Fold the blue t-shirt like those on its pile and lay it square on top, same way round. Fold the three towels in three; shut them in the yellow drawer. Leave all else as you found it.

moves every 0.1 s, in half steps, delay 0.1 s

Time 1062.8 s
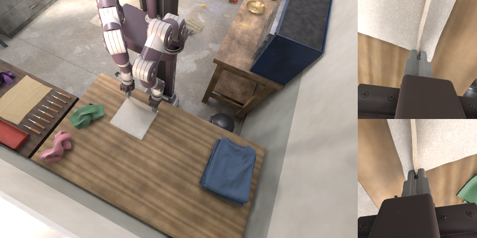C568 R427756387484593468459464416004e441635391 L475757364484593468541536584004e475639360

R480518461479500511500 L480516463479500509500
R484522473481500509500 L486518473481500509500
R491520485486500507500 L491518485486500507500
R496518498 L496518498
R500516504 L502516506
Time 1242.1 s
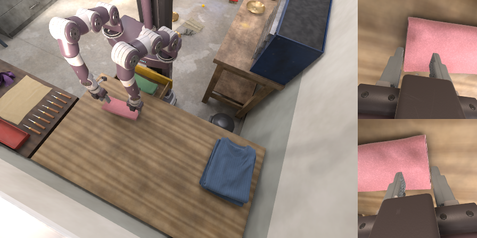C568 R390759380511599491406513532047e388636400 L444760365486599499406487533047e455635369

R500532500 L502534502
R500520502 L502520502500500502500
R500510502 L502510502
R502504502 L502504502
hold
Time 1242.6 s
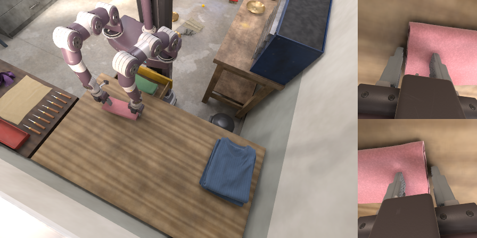C568 R390766380511599491406514531047e388641399 L444767365485599499407486533047e455641368

hold
R506504500498500496492 L496502504502500502492
R510504499496500492500 L492502506504500506500
R508504500498500494495 L494502506502500506500
L498502504500500502494
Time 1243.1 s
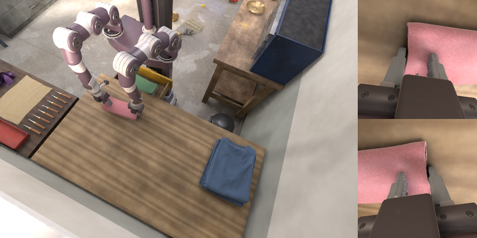C568 R391766380515598490407518531034e387642399 L443767366481598501407482532039e455641367

hold
hold
hold
hold
R506502500496500494492 L496502502502502506492
R508502498495500490500 L494502504503502510500
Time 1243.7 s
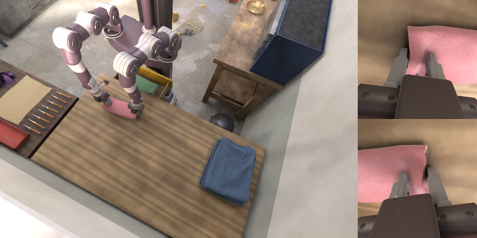C568 R391766380516598489407519531030e386642399 L442767366480598501407481533027e456641366

R506502500496500494497 L498502504504500508497
hold
hold
hold
hold
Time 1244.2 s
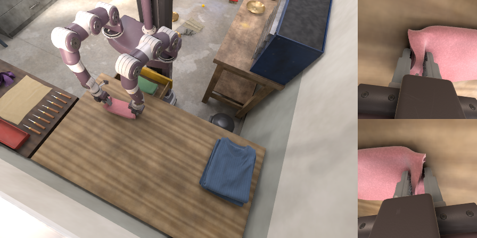C568 R392766380521597487408524530024e385643399 L442767366475597503409475532024e457642365

R506502500497498488492 L496502502503502510492
R508502498493498480500 L494502504507502518500
R504502500497500486493 L498504504505500512493
hold
R502502502500500500494 L500502502500500502494
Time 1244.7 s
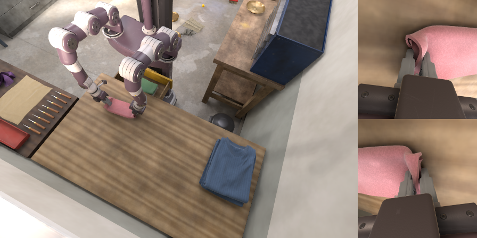C568 R393766379531594485411534529014e380644400 L441767366466594506412466532014e461643363

hold
L502504502
L502504502500500498500
R502502502500500500495 L502504502500500498495
hold
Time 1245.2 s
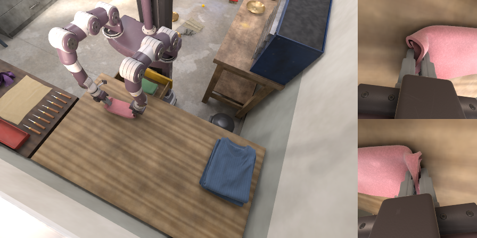C568 R393766379531594484411534528012e380644400 L441767366465594506412465532012e461643363

hold
R502488504 L502490504
R502472506502502500500 L502476504500502498500
R503458512 L502462508
R505450520500502500500 L503454512500504500492
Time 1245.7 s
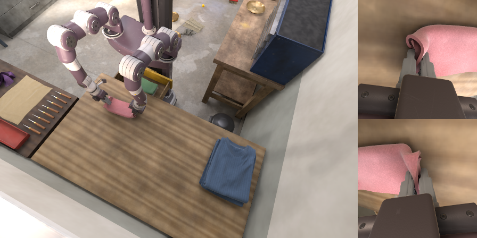C568 R393761380531594484411534530012e381639402 L441762367466594506412466533011e461638364

R504452526500506500500 L505454518500506500500
R506460532504508500500 L505462522502506498496
R506466540504508500500 L504466528502508498500
R507470550504508500500 L504470534502508498500
R509474561504508502500 L506474542502508496500
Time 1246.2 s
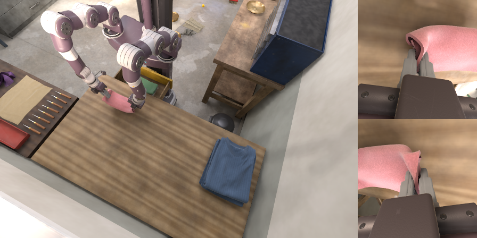C568 R395750390530594484413534536012e381627407 L441752373467594509414466538009e461628369

R510478565504508502500 L505478548502508496500
R509486559 L506486542502508498500
R505494544502504500500 L506494532502506498500
R504498526 L505498518
hold
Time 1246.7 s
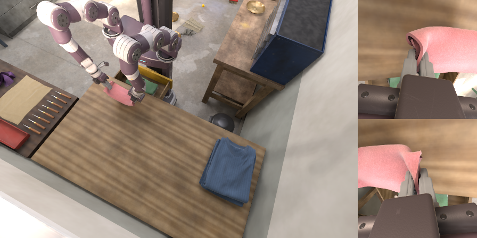C568 R397747402529594484415533541012e380624411 L442748382469594512415467541009e459625373

hold
hold
B496500500
B486500500
B472500500
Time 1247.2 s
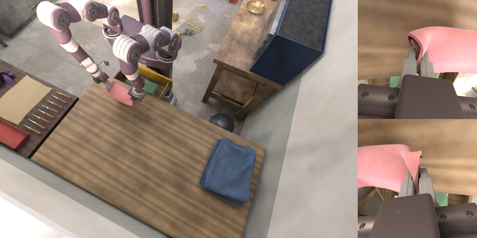C568 R398747404529594484415533541012e381624414 L443749384470594513415467541009e460625375

B458500500
B449500500
B445500500
B444500499
B449500499
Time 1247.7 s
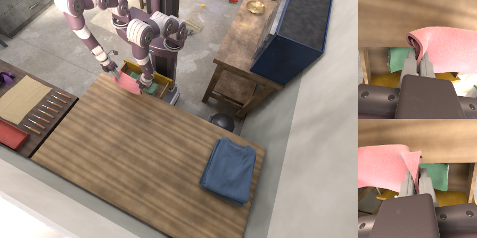C568 R410747430529594484415533541012e393624438 L455748410469594512415467542009e472624400

B458500500
R496500498 B470500500
B484500500
hold
hold
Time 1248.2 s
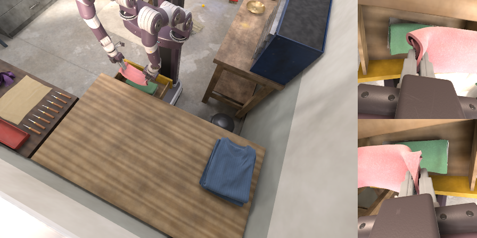C568 R416747443529594484415533541012e399624451 L461748423469594512415467542009e478625412

hold
hold
hold
hold
hold
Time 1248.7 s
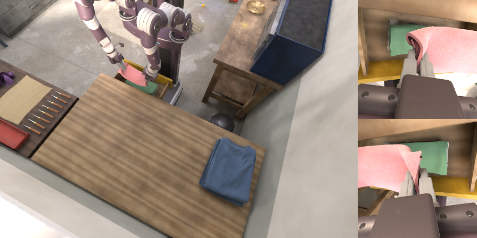C568 R416747442529594484415533541012e399624451 L461748422469594513415467542009e478625412

hold
R505506512 L505506510500500498500
R513514525502500504500 L513514525500500496500
R516526537506500506500 L516526533498500494500
R516536541508500508500 L518536535498500492500
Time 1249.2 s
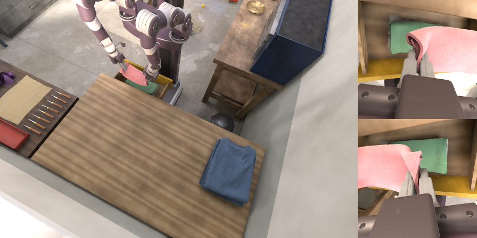C568 R418750447527595486414531541012e400627449 L463752426471595513414469541009e475628412

R512544533506500508500 L516544529497502490500
R508548527506500508500 L513550521497502490500
R507552520504500508500 L507554514496500492500
R505556516504500508500 L507558510496500492500
R501558510503500510500 L506560506494500492500
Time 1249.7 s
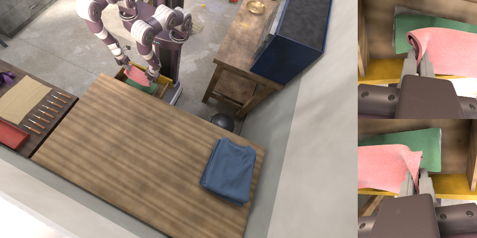C568 R421765453522597490413524543012e402642444 L465766431479597511413476543009e468643413

R500556506503500510500 L504558504494500492500
R500544504504500508500 L504546502494500492500
R500530502504500508500 L502532500496500494500
R500514502 L502516500
R500504502 L504504500498500498500
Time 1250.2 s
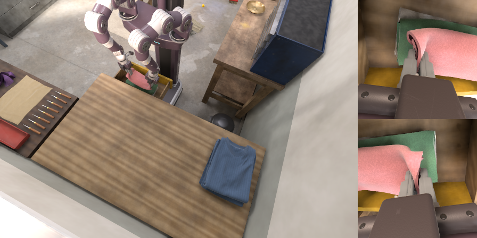C568 R421776453516598492412518543012e407653441 L465777432483598508412481543009e463653414

L504500500
hold
hold
R498504500 L504506500498500498500
R498514502502498502500 L504516500498500496500
R500522502502500504500 L504526502498500494500
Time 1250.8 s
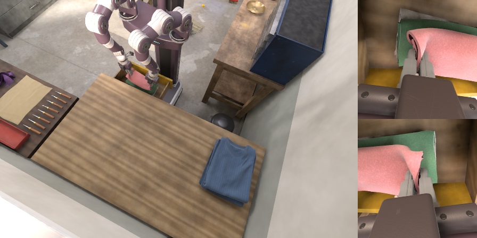C568 R421777453516598492412518543012e407655441 L465778432484598508412482543009e463655414

R500530502502500506500 L504532502496500494500
R498532502504500508500 L504534500496500494500
R498530502504500508500 L504532500496500494500
R498526502 L506526502496500494500
R498518502502500506500 L506518502496500494500
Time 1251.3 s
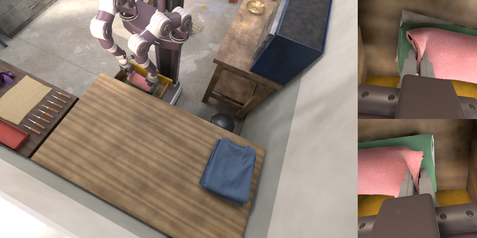C568 R421786453511599495411513544012e410663439 L465787432488599506411487543009e460663416

R498508504 L504510500
hold
R500498502
hold
R498498502502500502537 L506500500500500498540
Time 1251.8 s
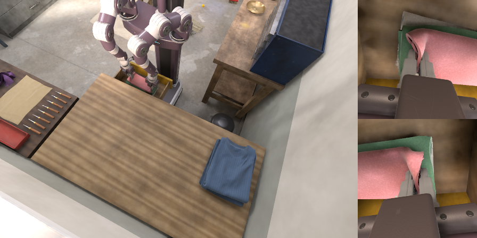C568 R421788454510599495411511544012e411664439 L465789432490599505411488543009e459664417

R494498504 L510500499498500496500
R490498505502498504500 L514500497496500494500
R485496509502498506500 L516496495496500494500
R481492511504500506500 L519492491496500494500
R481488509504500506500 L521490491496500494500
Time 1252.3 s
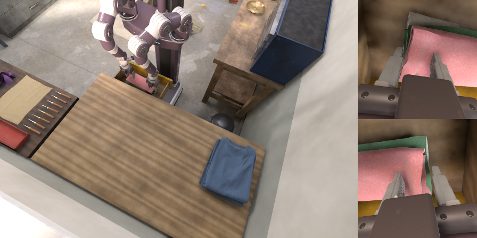C568 R418787455507600497410508543049e409663440 L469788431493600503410493543049e460664416

R482486507504500508500 L519486491496500494500
R485478509504500508500 L514478493496500494500
R490468507502500506500 L512468495496500494500
R494454506502500504500 L510454499
R496440504502500504500 L506440500498500496500
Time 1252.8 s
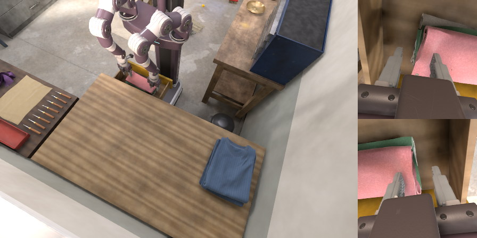C568 R414781457501600499410501544049e409655441 L473782428499600500410499544049e461656416

R498428502 L502428500
R502422500 L502422502
R502430500 L502430502
R502446500 L500446500
R500470500 L500470500
